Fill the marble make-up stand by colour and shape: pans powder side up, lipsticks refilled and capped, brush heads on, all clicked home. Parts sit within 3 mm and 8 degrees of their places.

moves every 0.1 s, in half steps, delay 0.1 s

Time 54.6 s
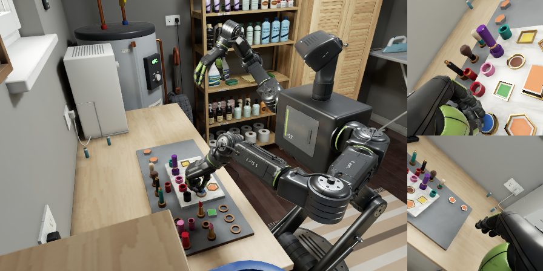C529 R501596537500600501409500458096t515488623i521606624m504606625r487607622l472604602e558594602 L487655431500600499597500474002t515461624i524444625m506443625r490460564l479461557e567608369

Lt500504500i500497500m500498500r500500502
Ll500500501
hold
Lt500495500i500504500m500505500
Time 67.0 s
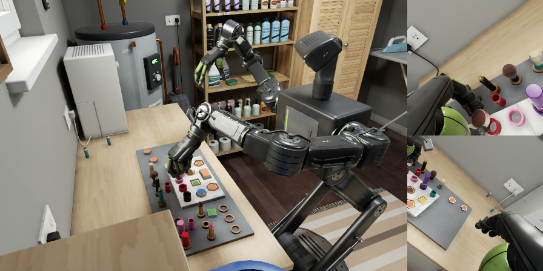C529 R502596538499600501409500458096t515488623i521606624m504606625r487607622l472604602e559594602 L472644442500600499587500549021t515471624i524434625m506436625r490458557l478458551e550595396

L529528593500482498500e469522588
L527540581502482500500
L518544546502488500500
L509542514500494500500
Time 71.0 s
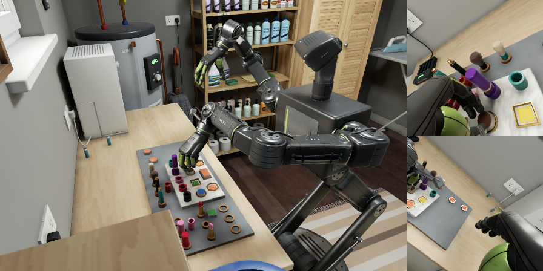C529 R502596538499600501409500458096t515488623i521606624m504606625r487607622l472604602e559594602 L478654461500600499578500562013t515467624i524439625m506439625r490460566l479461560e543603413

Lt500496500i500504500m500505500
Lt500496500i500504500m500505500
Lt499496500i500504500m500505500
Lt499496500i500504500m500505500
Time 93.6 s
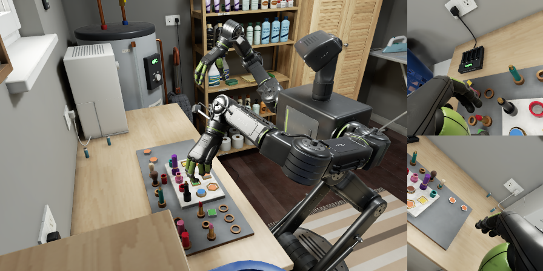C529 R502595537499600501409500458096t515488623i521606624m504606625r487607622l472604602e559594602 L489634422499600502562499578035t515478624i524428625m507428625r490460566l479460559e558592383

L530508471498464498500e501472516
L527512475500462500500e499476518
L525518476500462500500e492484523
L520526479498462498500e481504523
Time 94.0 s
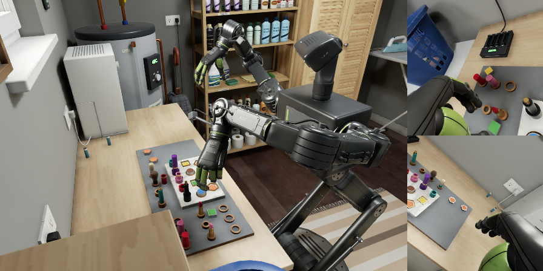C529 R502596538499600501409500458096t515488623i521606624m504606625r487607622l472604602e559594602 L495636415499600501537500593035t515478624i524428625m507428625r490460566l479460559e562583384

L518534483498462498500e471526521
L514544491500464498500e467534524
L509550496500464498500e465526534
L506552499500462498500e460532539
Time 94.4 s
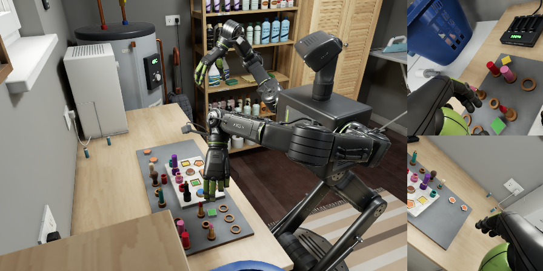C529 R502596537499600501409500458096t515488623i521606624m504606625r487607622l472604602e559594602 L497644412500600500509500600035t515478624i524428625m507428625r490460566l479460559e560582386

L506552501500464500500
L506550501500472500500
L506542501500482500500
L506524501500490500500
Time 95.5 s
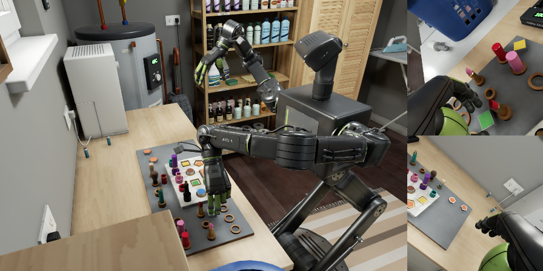C529 R502596538499600501409500458096t515488623i521606624m504606625r487607622l472604602e559594602 L498656412501600499483501598035t515478624i524428625m507428625r490460566l479460559e554589391

L506516501
L504530501t500495500i500504500m500504500
L504530501
L506522501t500495500i500504500m500504500
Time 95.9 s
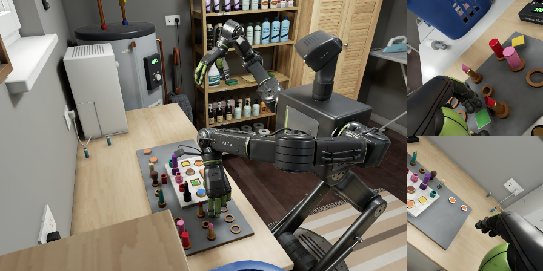C529 R502596538499600501409500458096t515488623i521606624m504606625r487607622l472604602e559594602 L498660412501600499483501598031t515476624i524430625m507430625r490460566l479460559e553591391

L506512501t500496500i500504500m500505500
Lt500496500i500504500
Lt500496500i500504500m500505500
Lt500496499i499501500m500501499
Lt501490497i499503499m499504498r500500498l500500498
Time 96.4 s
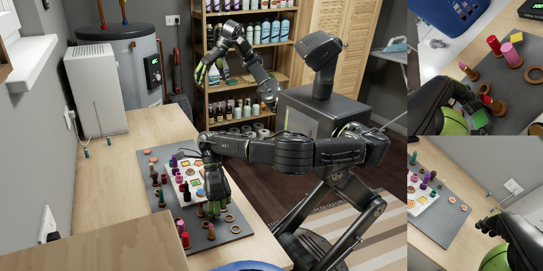C529 R502596538499600501409500458096t515488623i521606624m504606625r487607622l472604602e559594602 L498662412501600499483501598023t515473625i524434625m507434626r490460566l479460559e553592391

Lt501484495i499506498m499506497r500500497
L506500501500502498500t501483495i499507498m499508497l501500497
L506486501500508498500i499509498m500509497r500500497
L504472501502514500500r500500497l501499498
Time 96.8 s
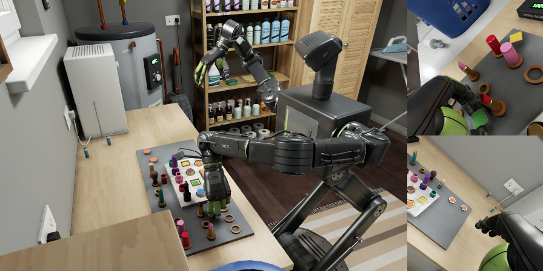C529 R502596538499600501409500458096t515488623i521606624m504606625r487607622l472604602e559594602 L498662412501600499483501599021t515471624i524434625m506434625r490460563l479460557e553592391

L504466499502522502500l500500498e504488501
L506464499500532500500r500500497l500500498
L506464501500536500500
L504466501500538500500r500499497l500499498
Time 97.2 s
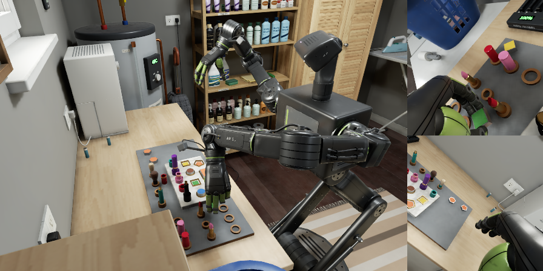C529 R502596538499600501409500458096t515488623i521606624m504606625r487607622l472604602e559594602 L498655411501600500500500600021t515471624i524435625m507435625r491460560l479460555e556587389

L504466501500536500500
L504466501500536500500
L504466501500536500500r499499498l500499498
L506466501502536500500e513496486
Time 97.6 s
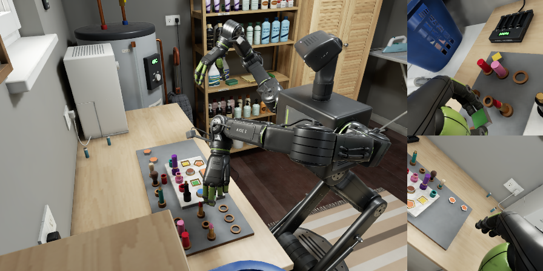C529 R502596538499600501409500458096t515488623i521606624m504606625r487607622l472604602e559594602 L498647411501600499529501596021t515471624i524435625m507435625r491459558l479459553e562582384

L504470503502538500500e513498486
L503472505500538500500r500498499
L503474507500536500500
L500478510502536500500
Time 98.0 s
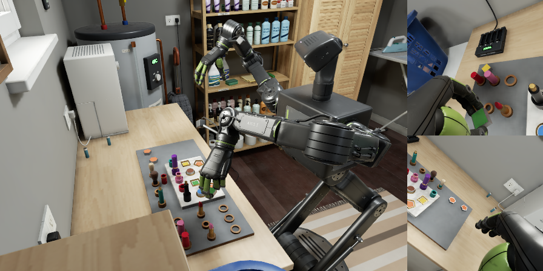C529 R502596538499600501409500458096t515488623i521606624m504606625r487607622l472604602e559594602 L498640412501600499555500584021t515471624i524435625m507435625r490458556l478458551e568578380

L500482512502536500500
L500484512500536502500
L497486514500536502500
L497490516502536500500e493518493
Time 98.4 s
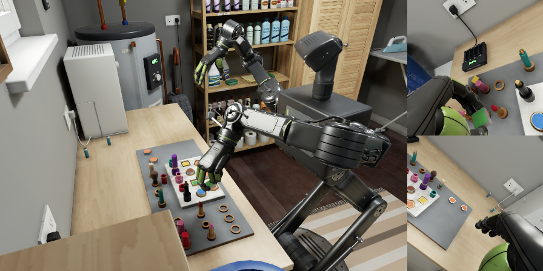C529 R502596538499600501409500458096t515488623i521606624m504606625r487607622l472604602e559594602 L496635414500600499576501565021t515471624i524435625m507435625r490457556l478458551e572577376

L496494520502536500500
L496494522500536500500
L495498524500536500500
L495502526502536500500
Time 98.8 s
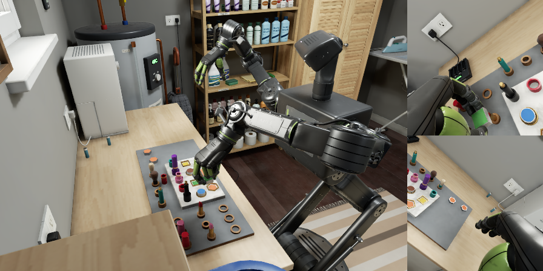C529 R502596538499600501409500458096t515488623i521606624m504606625r487607622l472604602e559594602 L495633418500600499591501542021t515471624i524435625m507435625r490457556l478458551e574578373

L493506527502538500500
L492508529502536500500
L492510531500536500500
L492510531500538500500e472530509
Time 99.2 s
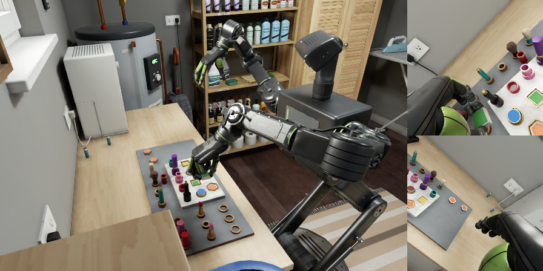C529 R502596537499600501409500458096t515488623i521606624m504606625r487607622l472604602e559594602 L492634424500600499599500515021t515471624i524435625m507435625r490457556l478458551e573582372

L492512531502536500500e471530511
L492510531502536500500
L492510533500536500500
L492512531500536500500
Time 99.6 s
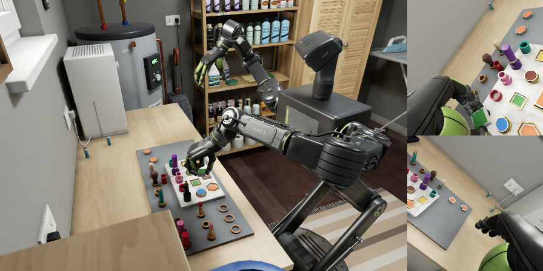C529 R502596538499600501409500458096t515488623i521606624m504606625r487607622l472604602e559594602 L489636431500600499599500486021t515471624i524435625m507435625r490457556l478458551e571585372

L492512529502538500500
L495512527502538500500
L495512527500536502500
L495512524500536502500
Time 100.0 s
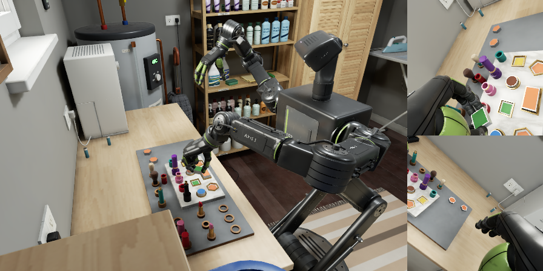C529 R502596538499600501409500458096t515488623i521606624m504606625r487607622l472604602e559594602 L486639437500600500591500459021t515471624i524435625m507435625r490457556l478458551e566591374

L496512522500536500500
L498514520500536500500
L498516522502536500500
L496522522502536500500e461544535
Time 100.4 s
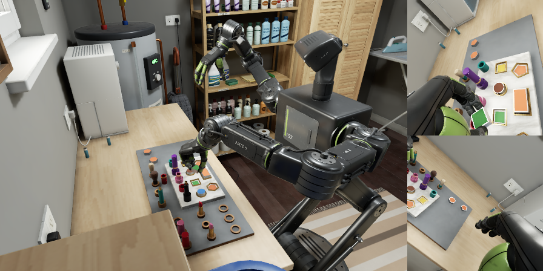C529 R502596538499600501409500458096t515488623i521606624m504606625r487607622l472604602e559594602 L484642442499600499576500435021t515471624i524435625m507435625r490457556l478458551e562597376

L496528520500536502500e463548536
L500532512500536502500e465554534
L503534507500536500500
L504534501500534500500
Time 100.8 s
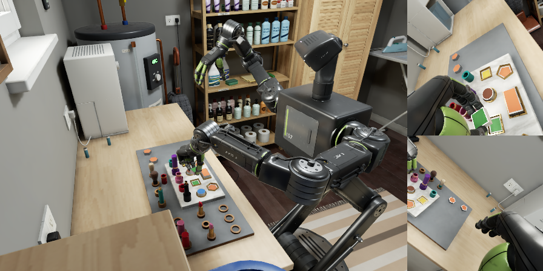C529 R502596538499600501409500458096t515488623i521606624m504606625r487607622l472604602e559594602 L483647446499600500556501417021t515471624i524435625m507435625r490457556l478458551e558604379

L506534499500528500500
L506530499500520502500
L506518501500510502500
hold
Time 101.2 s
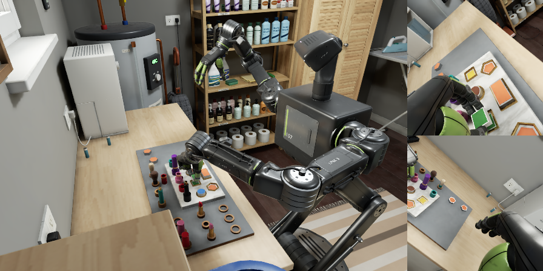C529 R502596538499600501409500458096t515488623i521606624m504606625r487607622l472604602e559594602 L483655446499600501536501407021t515471624i524435625m507435625r490457556l478458551e555611382

hold
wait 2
L505500497
L503500496
hold
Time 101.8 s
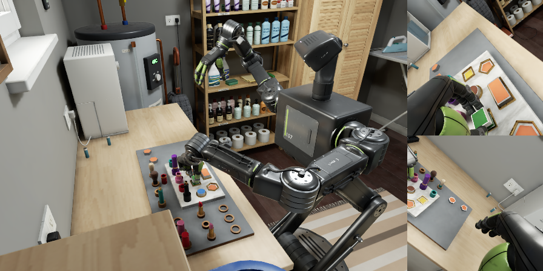C529 R502596538499600501409500458096t515488623i521606624m504606625r487607622l472604602e559594602 L482655446499600501535501406021t515471624i524435625m507435625r490457556l478458551e555612382

hold
hold
L506506501500502498500
L504512501500504498500
L504514499
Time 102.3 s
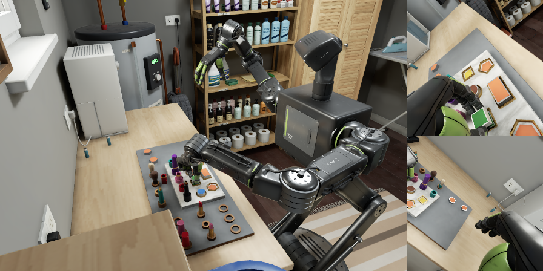C529 R502596538499600501409500458096t515488623i521606624m504606625r487607622l472604602e559594602 L482656446500600501534501406021t515471624i524435625m507435625r490457556l478458551e555612382

L506510499
L506506499
hold
hold
L504502499t501488497i499506498m499506498
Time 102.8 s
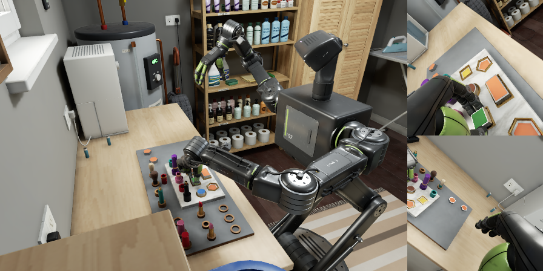C529 R502596538499600501409500458096t515488623i521606624m504606625r487607622l472604602e559594602 L482658446500600501534501406021t515471624i524435625m506435625r490457556l478458551e555614382

Lt500496499i500502499m500502499
Lt500501500i500499500m500499500
L504500499t500503500i500497500m500497500
L506492499t500504500i500496500m500496500
L504484499t500497500i500501500m500501500r500503510l501503509
L502480500t501489498i499506499m500505499r500503509l501502507
L500484500498498502500t501483496i499509498m500509498r500501504l500501503
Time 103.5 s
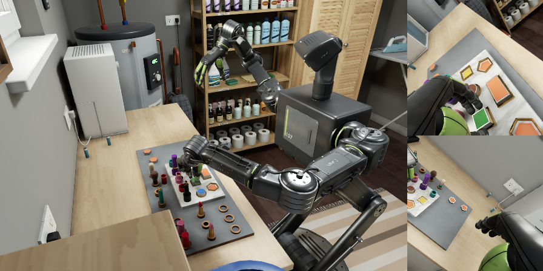C529 R502596538499600501409500458096t515488623i521606624m504606625r487607622l472604602e559594602 L482656446500600501534501406028t515474624i524431625m506431625r490458557l479459552e555613383

Lt500497500i500504500m500504500r500500503l500500503
L504498499498500502500t499502502i501502501m500503501
L504500499t499504503m500502502
Lt500500501i500503500m500504500
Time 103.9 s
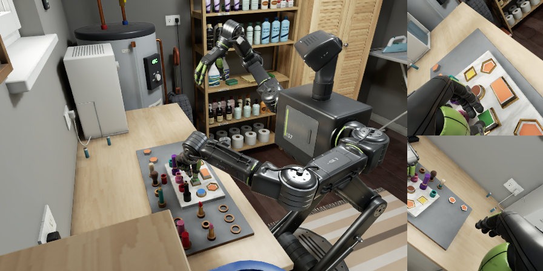C529 R502596538499600501409500458096t515488623i521606624m504606625r487607622l472604602e559594602 L481654446499600500534500406012t515465623i524438625m506438625r490460565l479461559e554611383

Lt500495500i500505500m500505500
L506502501t500494500i500505500m500505500
L504508501i500504500m500505500
L502516498t500495500i500505500m500505500
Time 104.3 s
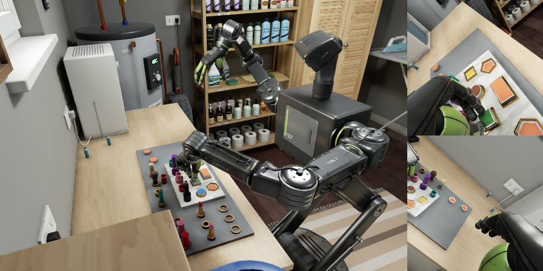C529 R502596538499600501409500458096t515488623i521606624m504606625r487607622l472604602e559594602 L481654446499600500534500406005t515463625i524442625m506443625r490460566l479461560e554611383

L502520498t500496500i500505500m500505500
L506526499i500505500
L508534500t501493498i499502499m500502499l500500499
L509536498t502486495i499503498m499506497r500500498l500500498
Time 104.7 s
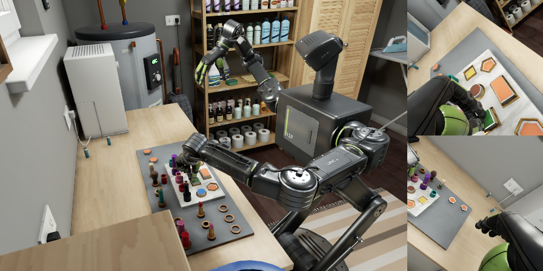C529 R502595538499600501409500458096t515488623i521606624m504606625r487607622l472604602e559594602 L481655446499600500534501406000t514459625i524449625m506448626r490460566l479461560e554613383

L509538498t502481492i498506497m499508495r500500497l501500497
Lt503482493
Lr500500497l501499497
Lm499508496r500500497
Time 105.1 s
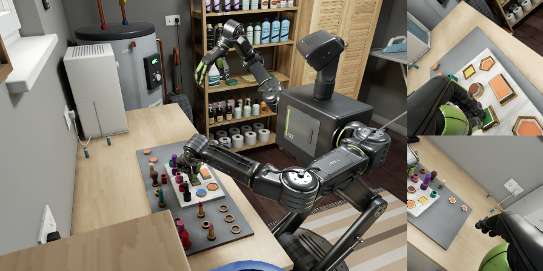C529 R502595537499600501409500458096t515488623i521606624m504606625r487607622l472604602e559594602 L481656445498600500535500406000t514456624i523449624m506449625r490460563l479461557e554613383

L506534503l500500498
L506524501r500500497l500500498e486514522
L506512501l500500498
L506500501r500499497l500499498
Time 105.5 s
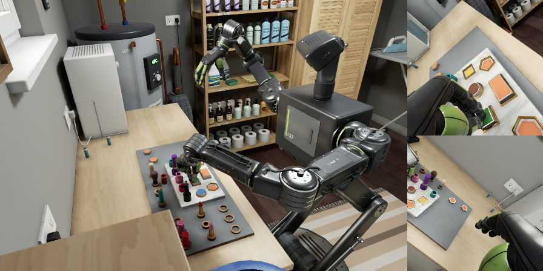C529 R502596537499600501409500458096t515488623i521606624m504606625r487607622l472604602e559594602 L481656445499600499534500406000t514456624i523449624m505450625r490460560l479460555e554612383

R505500505 L506484499r500500498
R497490507 L506464499502496500500t502493497i500499499m500500498r500500501l500500501
R484482511 L508448500500492500500t501511500i501488501m501488500r500501504l500500503
R453488520 L508428500500488500500t501519501i501484501m501479502l500501503
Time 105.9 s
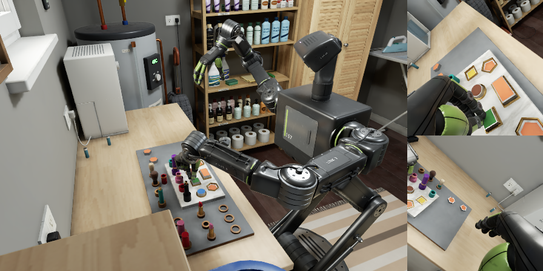C529 R500595538499600501409500458096t515488623i521606624m504606625r487607622l472604602e559593602 L481652446500600500535500406000t515455624i523448625m505449625r491460558l479460553e554610383

R425500528500502500500 L505414495500482502500t500520501i500483501m501483501r499498505e490460522
R412508532 L497420473500476500500t499517501i500488500m500488500r499499504l501502503e497458516
R412510532 L492438447500474500500e498478508
R413508530500502502500 L491472423500474500500t500505500i500497500r500500502e500502498
